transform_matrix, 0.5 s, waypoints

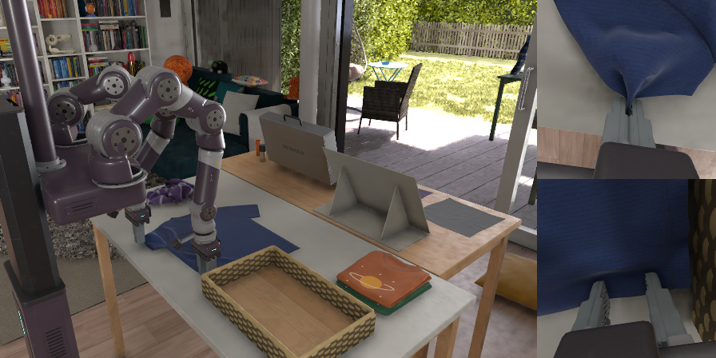R 291 -182 815, 0 0 -100, 1 -100 0, 37. L 205 125 831, -1 0 -100, 0 -100 0, 4. Base. Camera -280 -1199 1602, 58 72 -38, 78 -63 0
right matrix: 1.000 0.012 0.004 0.291 0.012 -1.000 0.001 -0.182 0.004 -0.001 -1.000 0.815; gripper: 0.037
left matrix: 1.000 0.005 -0.010 0.205 0.005 -1.000 0.000 0.125 -0.010 0.000 -1.000 0.831; gripper: 0.004
base: 0.000 0.000 0.000

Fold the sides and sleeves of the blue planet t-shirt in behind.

right matrix: 1.000 -0.018 0.003 0.291 -0.018 -1.000 0.002 -0.181 0.003 -0.002 -1.000 0.823; gripper: 0.038
left matrix: 1.000 0.004 -0.011 0.205 0.004 -1.000 0.001 0.125 -0.011 -0.001 -1.000 0.831; gripper: 0.000
